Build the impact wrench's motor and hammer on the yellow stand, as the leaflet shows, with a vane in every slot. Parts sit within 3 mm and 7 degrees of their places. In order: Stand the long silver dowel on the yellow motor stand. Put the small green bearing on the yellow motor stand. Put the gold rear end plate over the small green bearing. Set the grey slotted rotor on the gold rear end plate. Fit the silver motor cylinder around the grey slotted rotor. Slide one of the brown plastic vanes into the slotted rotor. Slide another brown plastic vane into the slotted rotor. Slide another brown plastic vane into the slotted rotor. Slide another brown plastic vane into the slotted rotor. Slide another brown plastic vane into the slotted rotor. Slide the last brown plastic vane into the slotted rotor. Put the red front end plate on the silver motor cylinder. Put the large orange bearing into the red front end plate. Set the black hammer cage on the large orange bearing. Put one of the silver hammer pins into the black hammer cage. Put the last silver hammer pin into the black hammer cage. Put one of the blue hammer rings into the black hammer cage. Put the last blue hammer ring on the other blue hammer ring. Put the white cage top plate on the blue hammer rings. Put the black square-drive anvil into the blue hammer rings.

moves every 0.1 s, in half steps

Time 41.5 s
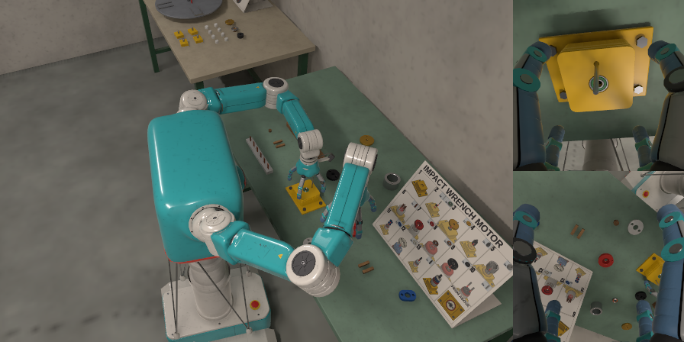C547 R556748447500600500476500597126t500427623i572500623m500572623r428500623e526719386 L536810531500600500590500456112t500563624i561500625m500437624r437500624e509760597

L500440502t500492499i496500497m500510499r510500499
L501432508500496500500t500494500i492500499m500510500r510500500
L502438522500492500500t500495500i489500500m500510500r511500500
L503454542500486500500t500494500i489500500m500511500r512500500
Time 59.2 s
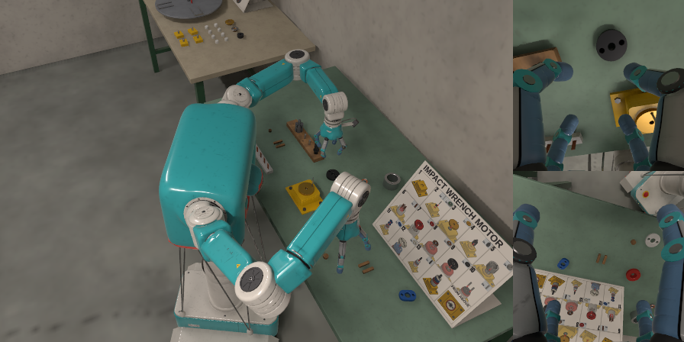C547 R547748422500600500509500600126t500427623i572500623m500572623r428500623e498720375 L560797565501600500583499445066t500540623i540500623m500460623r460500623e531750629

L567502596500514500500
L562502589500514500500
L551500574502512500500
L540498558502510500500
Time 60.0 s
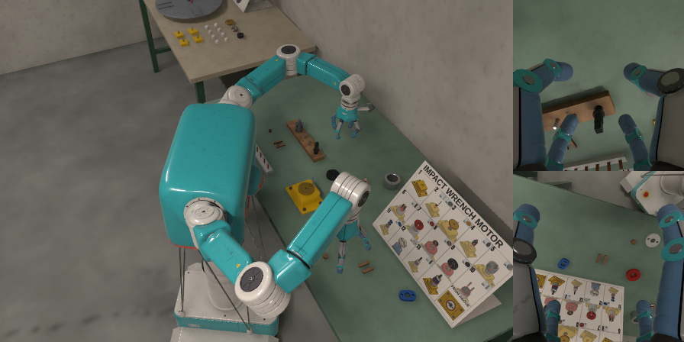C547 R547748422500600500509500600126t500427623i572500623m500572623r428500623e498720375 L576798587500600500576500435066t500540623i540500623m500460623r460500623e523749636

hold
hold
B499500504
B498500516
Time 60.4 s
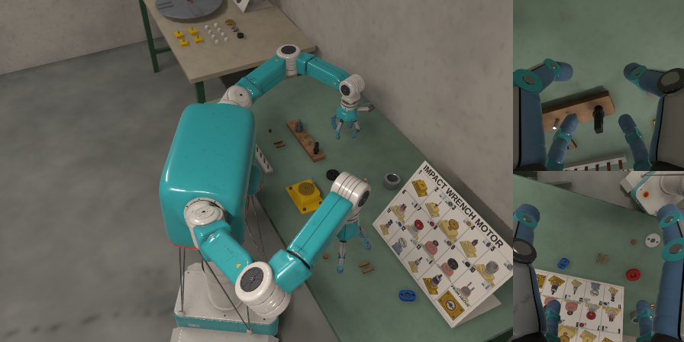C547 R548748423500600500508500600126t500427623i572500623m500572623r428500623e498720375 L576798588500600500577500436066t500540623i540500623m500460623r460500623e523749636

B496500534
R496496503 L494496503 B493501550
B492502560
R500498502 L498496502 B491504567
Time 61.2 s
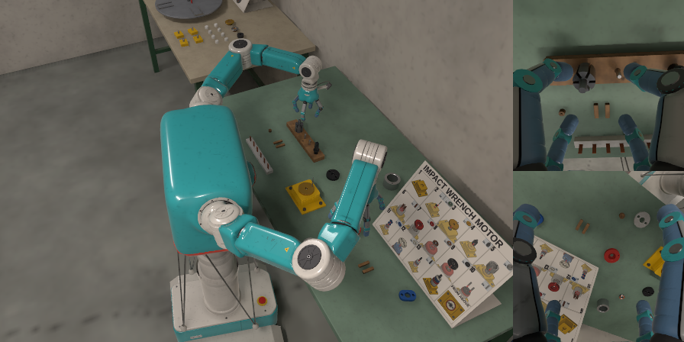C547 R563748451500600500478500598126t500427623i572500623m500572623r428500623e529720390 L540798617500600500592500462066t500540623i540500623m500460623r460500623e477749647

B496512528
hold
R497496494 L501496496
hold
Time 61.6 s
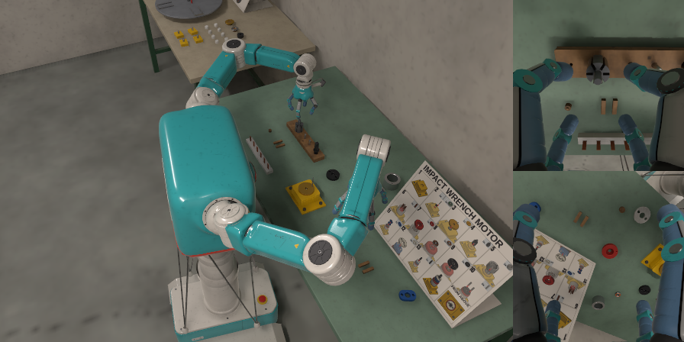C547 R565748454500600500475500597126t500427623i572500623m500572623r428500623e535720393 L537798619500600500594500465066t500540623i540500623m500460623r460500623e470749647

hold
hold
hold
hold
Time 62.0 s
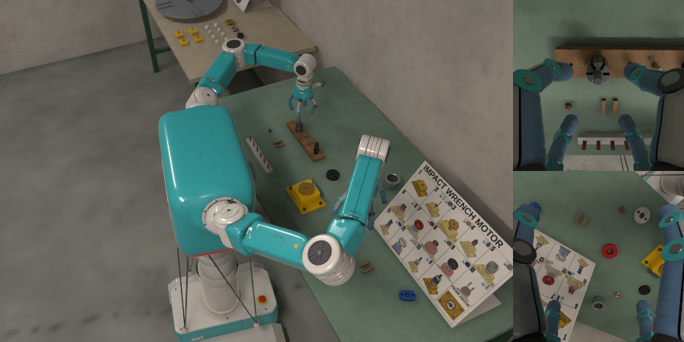C547 R565748454500600500475500597126t500427623i572500623m500572623r428500623e535720393 L537798619500600500594500465066t500540623i540500623m500460623r460500623e470749647

B500500500
L493500497
L491506497
L489516498
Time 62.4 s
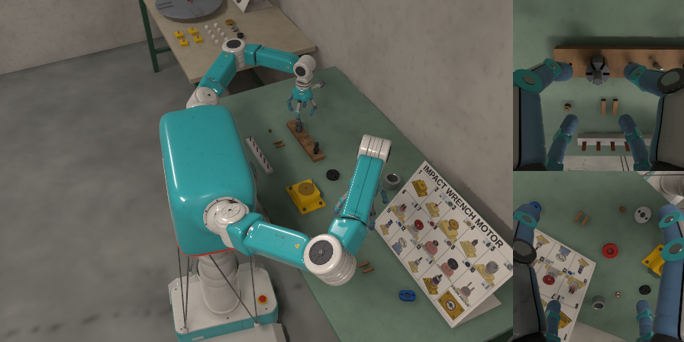C547 R565748454500600500475500597126t500427623i572500623m500572623r428500623e535720393 L536799619500600500594500465066t500540623i540500623m500460623r460500623e470749647

L494528499
L498532500
L500522500
L498508498
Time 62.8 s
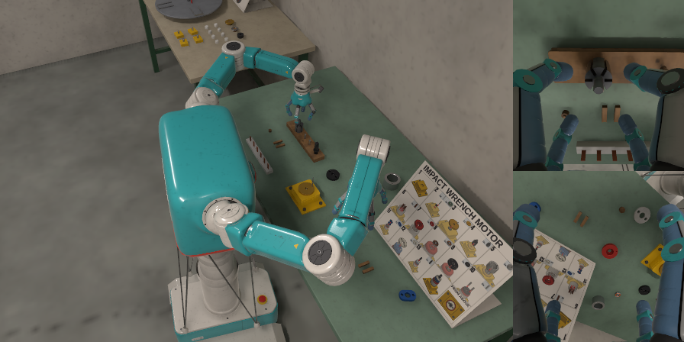C547 R565748454500600500475500597126t500427623i572500623m500572623r428500623e535720393 L535805619500600500594500465066t500540623i540500623m500460623r460500623e469752648

L498500498
hold
hold
hold
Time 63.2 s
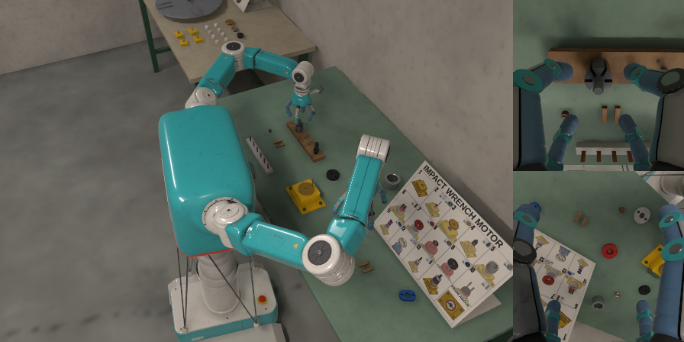C547 R565748454500600500475500597126t500427623i572500623m500572623r428500623e535720393 L535806619500600500594500465066t500540623i540500623m500460623r460500623e469752648

L496510499t500496500i496500500m500504500r504500500
L496526499t500489500i489500500m500511500r511500500
L498542500t500491498i488500497m500512497r512500497
L498548500t500498500i498500500m500502500r502500500
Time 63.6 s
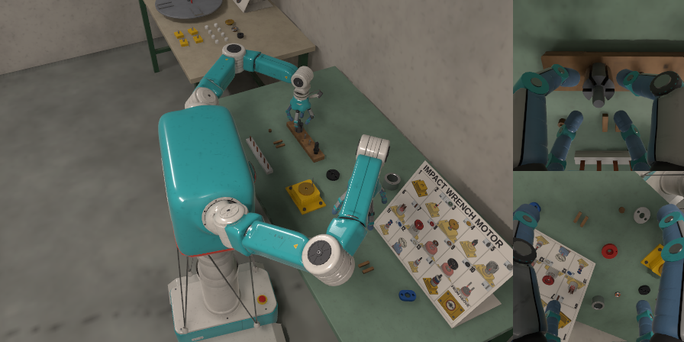C547 R565748454500600500475500597126t500427623i572500623m500572623r428500623e535720393 L535813619500600500594500465048t500531622i530500622m500469622r470500622e469755648

L498540500t500498500i497500500m500503500r503500500
L498524500t500486496i482500494m500518494r518500494
L498508498t500497500i498500500m500502500r502500500
Lt500493498i491500497m500509497r510500497
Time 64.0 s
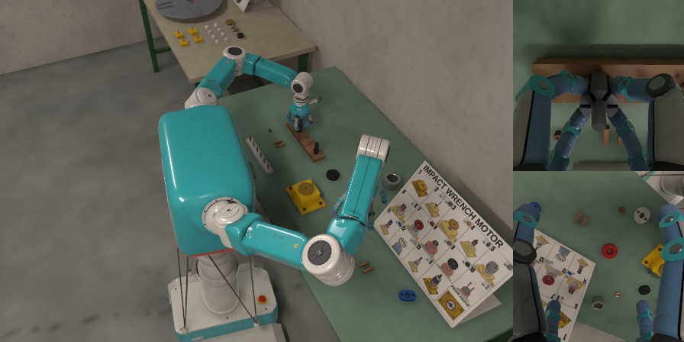C547 R565748454500600500475500597126t500427623i572500623m500572623r428500623e535720393 L535818619500600500594500465035t500525622i524500621m500477621r477500621e469758647

L498496500t500505502i507500503m500493503r493500503
Li505500502
Lt500505502
Lt500502501i502500501r497500501
Lt500495500i496500500m500504500r505500500
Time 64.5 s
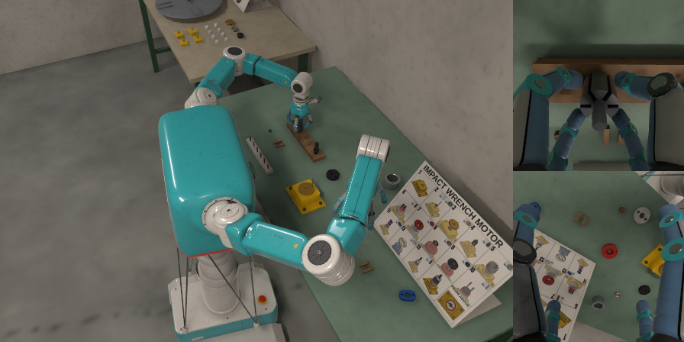C547 R565748454500600500475500597126t500427623i572500623m500572623r428500623e535720393 L535818619500600500594500465044t500529623i529500623m500472623r471500623e469758647

Lr505500500
Lt500494500i495500500r505500500
Lt500495500i495500500m500504500r505500500
Lt500500499i495500500m500504500r505500500
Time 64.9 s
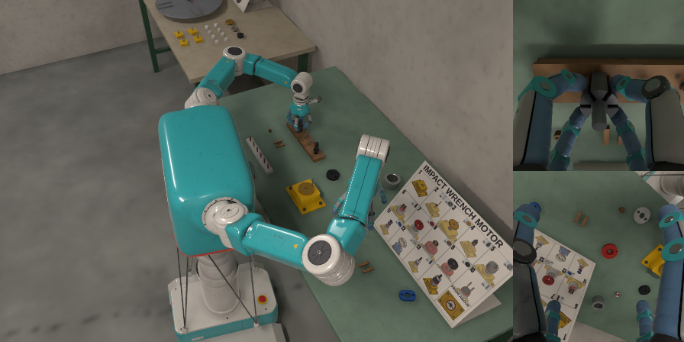C547 R565748454500600500475500597126t500427623i572500623m500572623r428500623e535720393 L535818619500600500594500465033t500523624i523500623m500477623r477500623e469758647

Lt500501499i495500500m500504500r505500500
Li500500499m500504501r501500500
Lt500495499i494500498m500504498r506500497
Lt500489497i487500494m500512495r514500494
Lt500485494i480500490m500518490r521500489
Lt500486494i480500490m500519491
Lm500518491
L498490500
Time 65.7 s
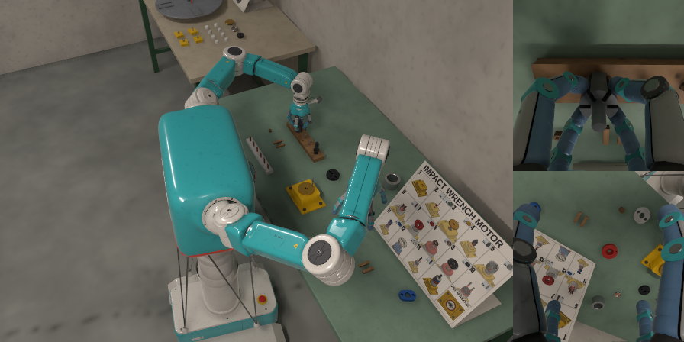C547 R565748454500600500475500597126t500427623i572500623m500572623r428500623e535720393 L535818619500600500594500465029t500522623i522500623m500479623r479500623e469758647

L500478500
L500460500t500486494
L498448498
L499446492
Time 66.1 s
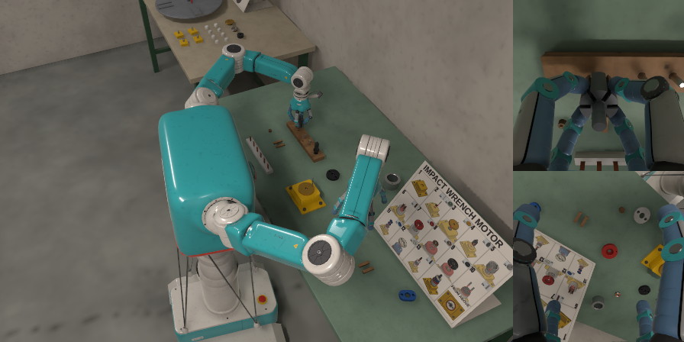C547 R565748454500600500475500597126t500427623i572500623m500572623r428500623e535720393 L535810619500600500594500465029t500522623i522500623m500479622r479500623e469755648

L499454480
L499464460
L499474437
L500476415
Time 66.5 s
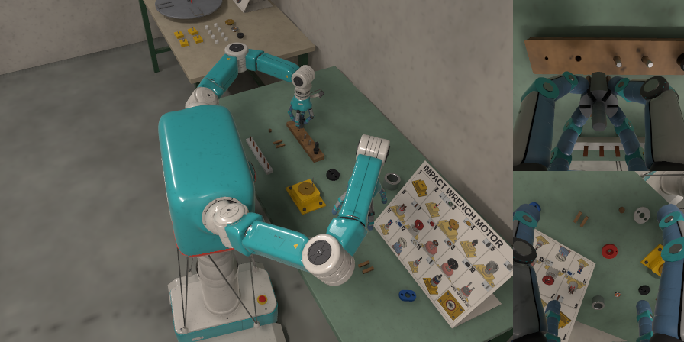C547 R565748454500600500475500597126t500427623i572500623m500572623r428500623e535720393 L535804608500600500594500465029t500522623i522500623m500479622r479500623e472753646

L500472394
L498470385
L498470383
L500470382
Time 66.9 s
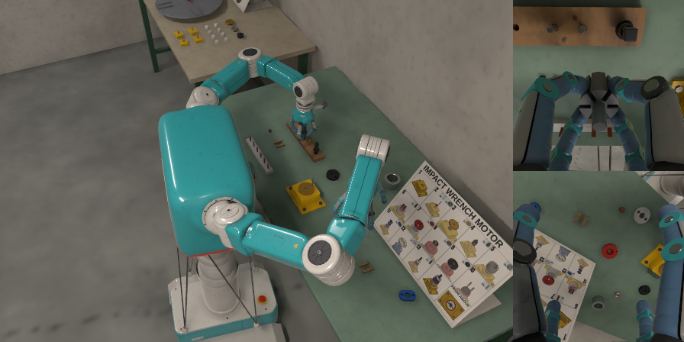C547 R565748454500600500475500597126t500427623i572500623m500572623r428500623e535720393 L535799584500600500594500465029t500522623i522500623m500479622r479500623e486754639

L500468380e577490442
L498468381
L498470381i480499491m500517492r520499491
L498470385t500486493i480499491r519499491
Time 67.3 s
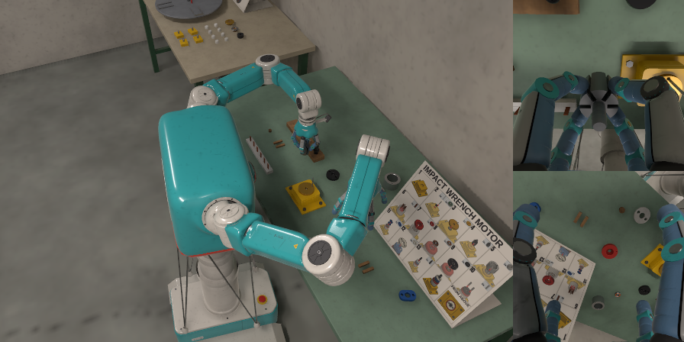C547 R565748454500600500475500597126t500427623i572500623m500572623r428500623e535720393 L536793559500600500594500465029t500522623i521500623m500479622r479500623e503752625

L499470389i480499491r519499491
L499474399i481499490r520499490e551474418
L498478415i480499490r520499490e537460431
L496490432i480499490r520499490e525470445
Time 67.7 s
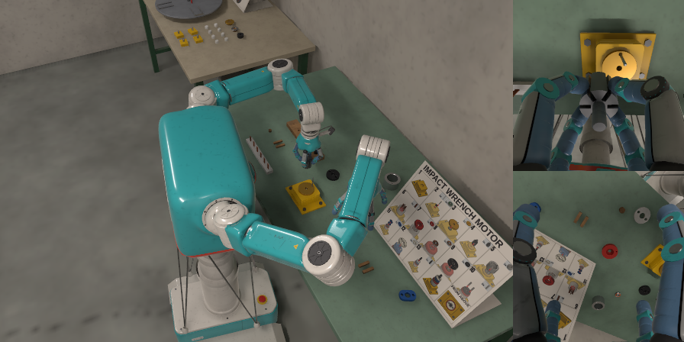C547 R565748454500600500475500597126t500427623i572500623m500572623r428500623e535720393 L536789539500600501594500465029t500522623i521500623m500479622r479500623e514747608

L498508443i481498490r520498490
L499528458i481498490r520498490
L498544478i481498490r520498490
L499544494i481498490r520498490
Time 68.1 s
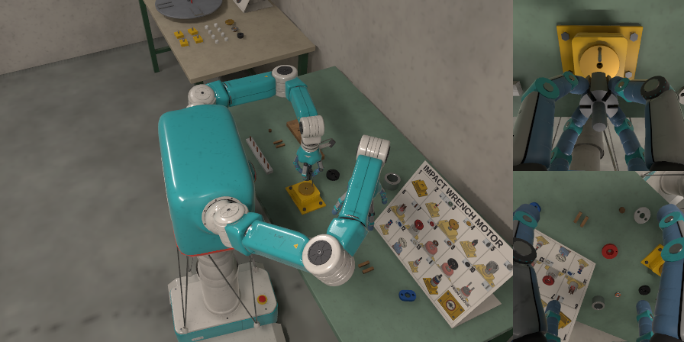C547 R565748454500600500475500597126t500427623i572500623m500572623r428500623e535719393 L536797531500600500594500465029t500522623i521500623m500479622r479500623e518749601

L498542498t500485493i481498491r520498491
L496534499i481498491r520498491
L498524500i481498491r520498491
L498512500i481498491r520498490
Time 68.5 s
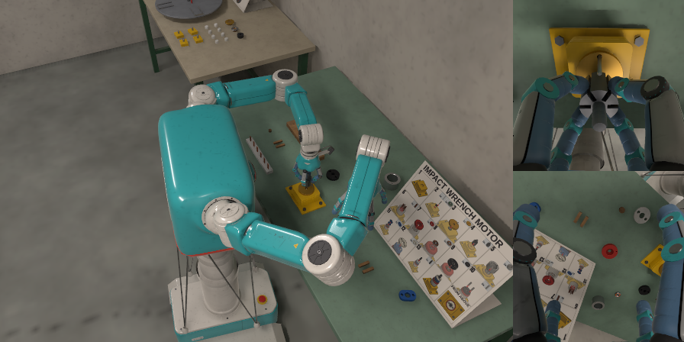C547 R565748454500600500475500597126t500427623i572500623m500572623r428500623e534719393 L536804531500600500594500465029t500522623i521500623m500479622r479500623e518753601

L498502500i481498491r520498490
Li481498491r520498490
Li481498491r520498491
Li481498491r520498491
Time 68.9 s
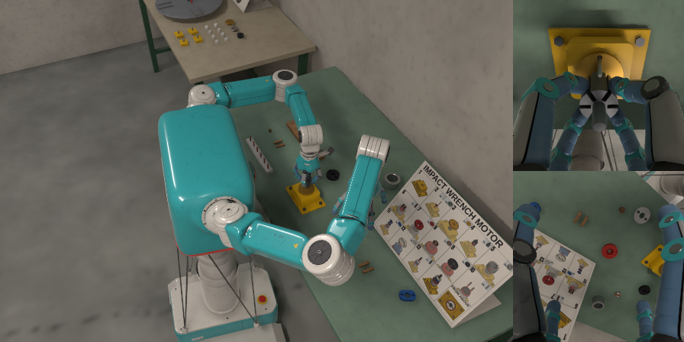C547 R565748454500600500475500597126t500427623i572500623m500572623r428500623e534719393 L536805531500600500594500465029t500522623i521500623m500479622r479500623e518754601

Li481498491m500516493r520498491
Li481498491r520498490
L500496500500500498500i481498491r520498490
Li481497491r520497490
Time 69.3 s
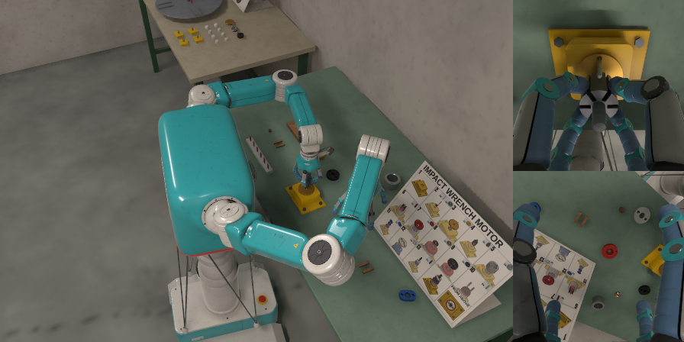C547 R565748454500600500475500597126t500427623i572500623m500572623r428500623e534719393 L536805531501600500594499465029t500522623i521500623m500479623r479500623e518754601

L500498498498500498500i481497491r520497490
L498500498i481497491r520497490
L498502500i481497491r520497490
L498502500i481497491r520497490
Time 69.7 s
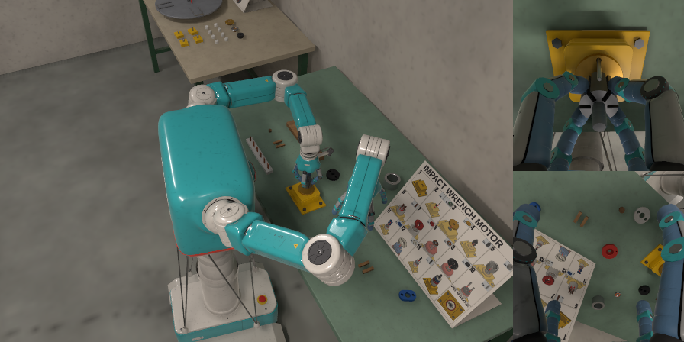C547 R565748454500600500475500597126t500427623i572500623m500572623r428500623e534719393 L536806531501600499594499465029t500522623i521500623m500479623r479500623e517755601

L498504498i481497491r520497490
L498506498i481497491r520497490
L498508500i481497491r520497490
L500506500i481497491r520497490
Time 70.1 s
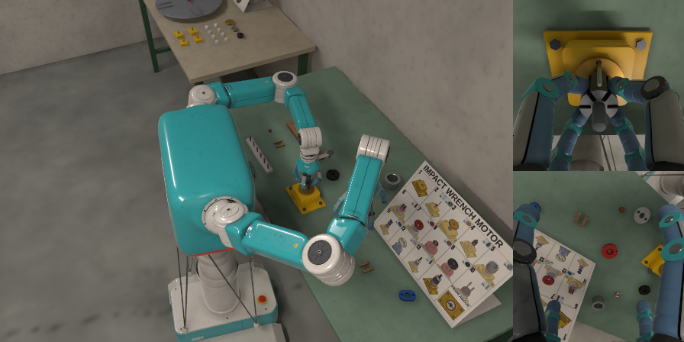C547 R565748454500600500475500597126t500427623i572500623m500572623r428500623e534719393 L536809531501600499594499465029t500522623i521500623m500479623r479500623e517756601

L498504500i481497491r520497490
L498502500i481497491r520497490
L498500500i481497491r520497490
Li481497491r520497490
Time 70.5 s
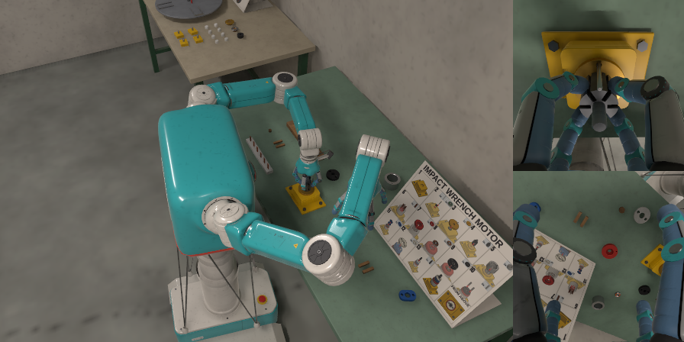C547 R565748454500600500475500597126t500427623i572500623m500572623r428500623e534719393 L536810531501600499594499465029t500522623i521500623m500479623r479500623e517757601

Li481497491r520497490
Li481497491r520497490
Li481497491r520497490
R501498496t500508500i492500500m500492500r508500500 L498498500t500492497i490498496m500508497r510498496
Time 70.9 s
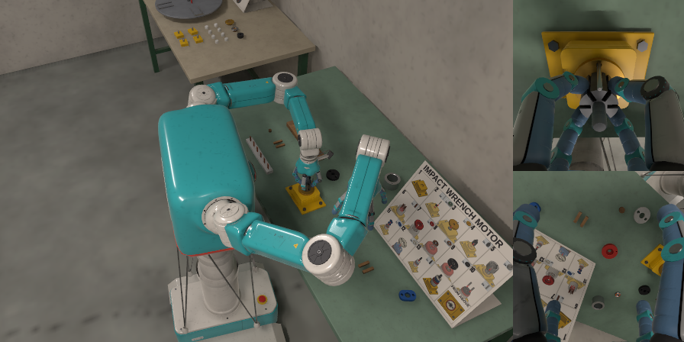C547 R565748454500600500475500597126t500428623i572500623m500572623r428500623e534719393 L536810531501600499594499465029t500522623i521500623m500479623r479500623e517757601

R507502491t500512500i488500500m500488500r512500500 Lt500499500i499500500m500501500r501500500
R516508477500502500500t500511500i489500500m500489500r511500500 L498490500t500502500i501500500m500499500r499500500
R530516462t500509499i490500499m500490499r510500499 L498478498500502500500t500503500i503500500m500497500r497500500
R544524448500502500500t500506500i490500500m500490500r511500500 L498454498t500503499i503500499m500496499r497500499
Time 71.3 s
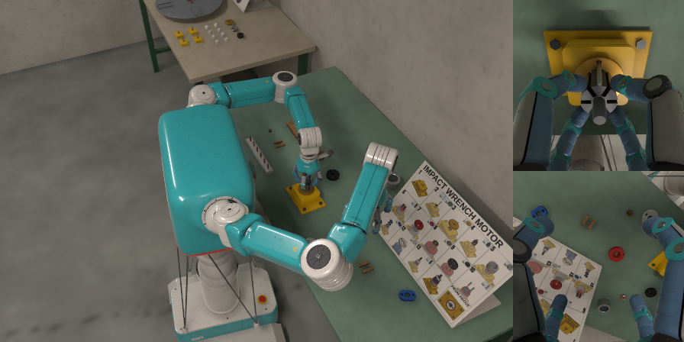C547 R570751448500600500476500597103t500442623i558500623m500558623r442500623e534721391 L536807531501600499593499464034t500525623i524500623m500477623r477500624e517756601

R556532434500504500500t500505500i489500500m500489500r511500500 L498426500t500504500i505500500m500494500r494500500
R559534429t500505500i488500500m500488500r512500500 L496412515r495500500
R555532432500504498500t500506500i489500500m500489500r511500500 L494410538
R547526443500504498500t500508500i490500500m500490500r505500500 L493416564
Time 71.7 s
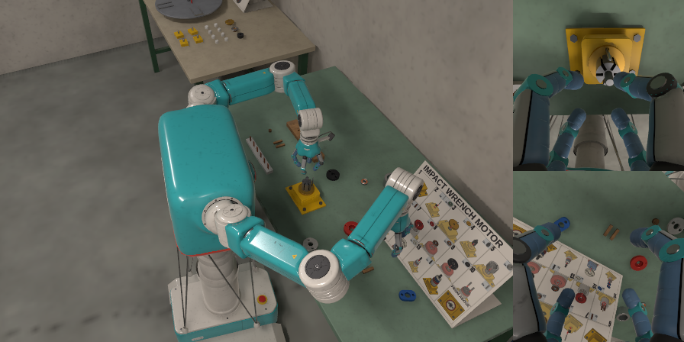C547 R583759434500600500479500598083t500448623i545500623m500545623r455500623e532726387 L536789537501600499593498464043t500528623i528500623m500472623r472500623e516747605

R537518455t500508500i495500500m500495500r505500500 L490426585
R527512467500502498500t500509500i497500500m500497500r504500500 L488430597
R515508479t500497500i498500500m500498500r502500500 L487430602e440450575
R508502488t500507499i485500497m500485497r516500497 L487428604e431446573
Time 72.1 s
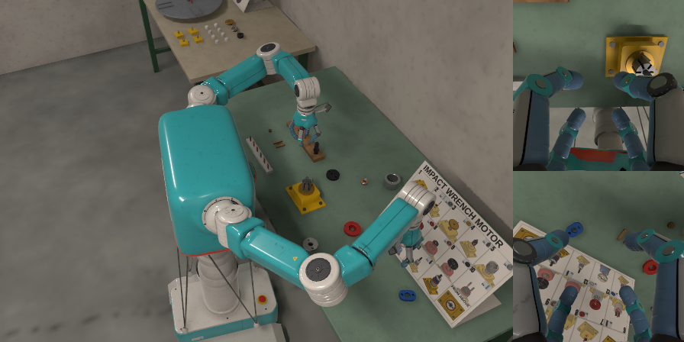C547 R589762428500600500480500598073t500454623i541500623m500541623r459500623e532728386 L533775558501600499593498464043t500528623i528500623m500472623r471500623e505738621

Rt500504500i499500500m500499500r501500500 L487430602e430458565
Rt500510499i490500498m500490498r511500498 L487430604e424450556
Rt500502500i506500501m500507501r494500501 L487430604502498502500e423456550
Re498494500 L487430600e426460541
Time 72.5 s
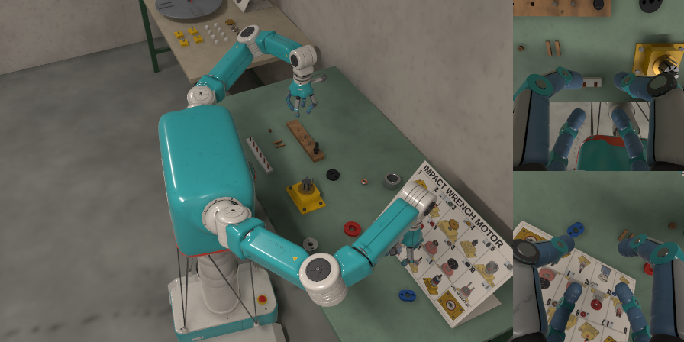C547 R589762427500600500480500598060t500461623i535500623m500535623r465500623e532728386 L530761580501600499594499465043t500528623i528500623m500472623r471500623e489728633

Ri507500501m500507501 L488436593e430466532
L490442585e439468523
Rt500499500 L490454569e452474514
L492464548e467480508
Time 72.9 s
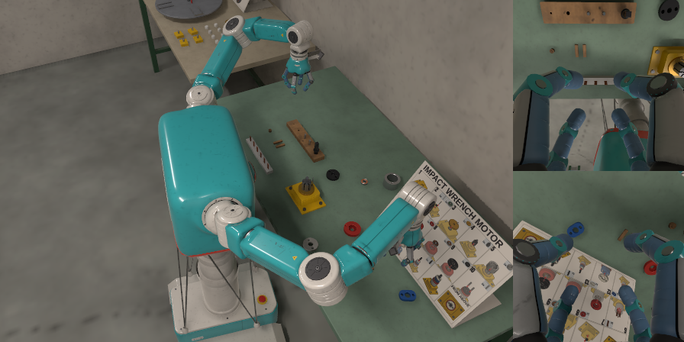C547 R589762428501600500480500598066t500460623i540500623m500540623r460500623e532728386 L528750596500600500594500465043t500528623i528500623m500472623r471500623e475721639

L495476531
L497486517
L499494506
hold
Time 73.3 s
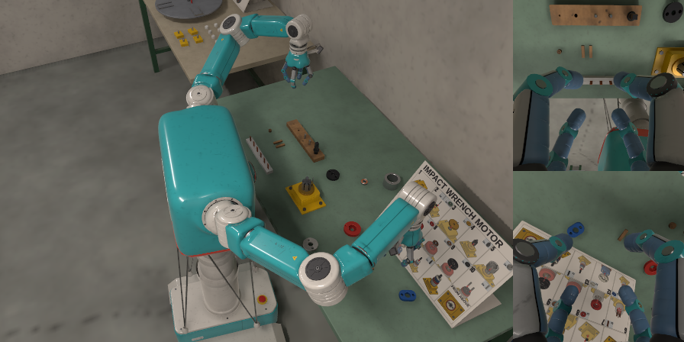C547 R589762428501600500480500598067t500460623i540500623m500540623r460500623e532728386 L528748600500600500594500465043t500528623i528500623m500472623r471500623e473720639

hold
hold
L498496500 B499500505
B497500514
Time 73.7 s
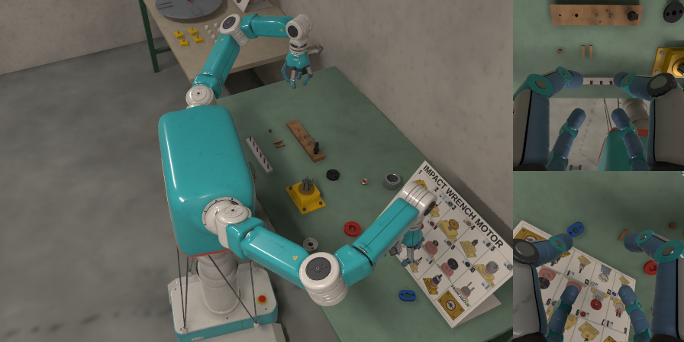C547 R589762428500600500479500598067t500460623i540500623m500540623r460500623e532728386 L527748600500600500594500465043t500528623i528500623m500472623r471500623e473720639

B495500527
R496496501500500500500 L494496499 B493501538
B491502547
R500498502 L498498500 B489503555
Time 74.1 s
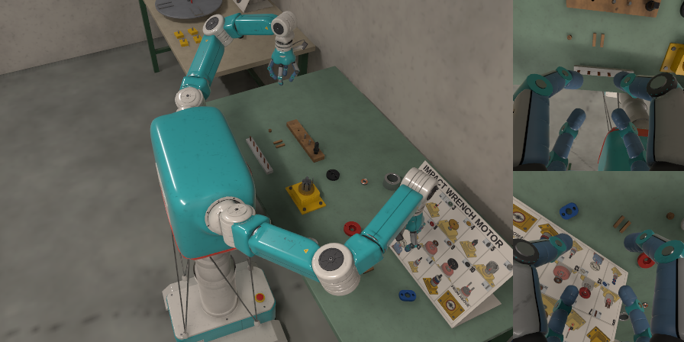C547 R593762441500600500469500595067t500460623i540500623m500540623r460500623e540728392 L513748605500600500597500475043t500528623i528500623m500472623r471500623e457720639

R500498502 B488504565
L496496501 B487505574
B485507583
R498496502 L498498500 B485508590
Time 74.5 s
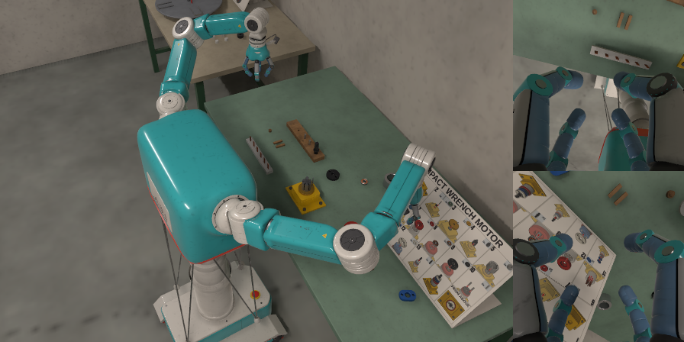C547 R597762464500600500453500588067t500460623i540500623m500540623r460500623e553728406 L489748611500600500600500493043t500528623i528500623m500472623r471500623e430720635

B484510597
R500498502 L498498502 B484512600
B484514603
R500498500 B485516605
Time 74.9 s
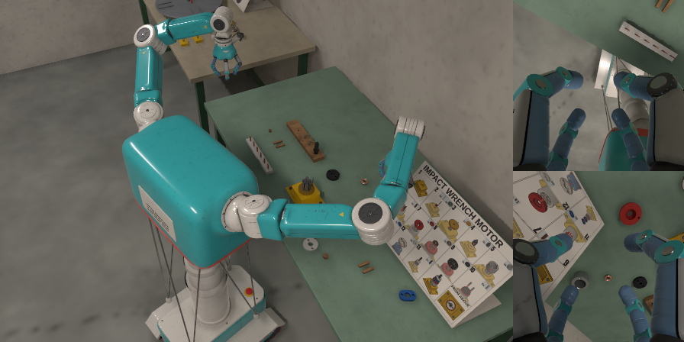C547 R597762493500600500435500576067t500460623i540500623m500540623r460500623e566728426 L459748613500600500599500515043t500528623i528500623m500472623r471500623e396720623

B487519603
B489521599
B490523594
B492525586
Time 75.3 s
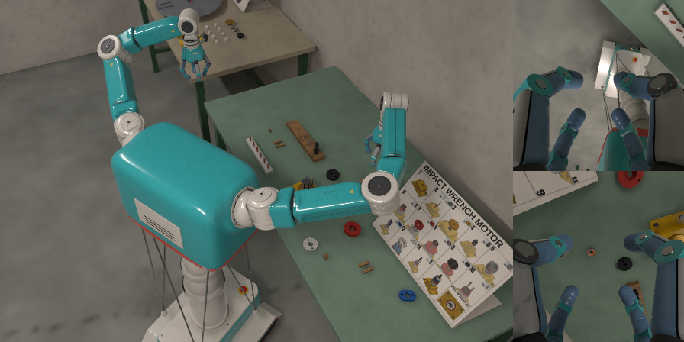C547 R591762519500600500421500561067t500460623i540500623m500540623r460500623e575728448 L432748609500600500594500534043t500528623i528500623m500472623r471500623e368720605

B494526577
R500498498 B496528565
B497530550
L502496500 B499531532
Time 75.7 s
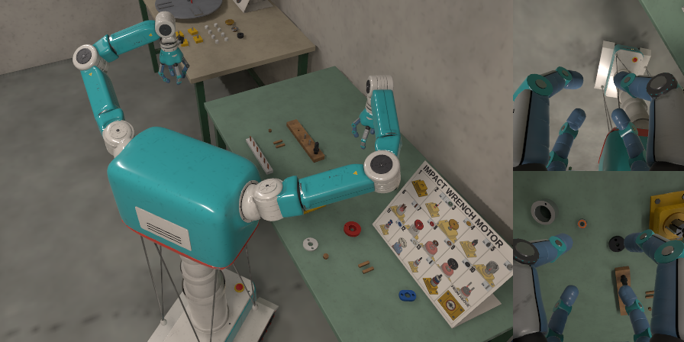C547 R586762539500600500413500549067t500460623i540500623m500540623r460500623e579728467 L416748606500600500588500547043t500528623i528500623m500472623r471500623e350720591

R501496496 L504496497 B500532519
R500496498
R501496496 L502498500
hold
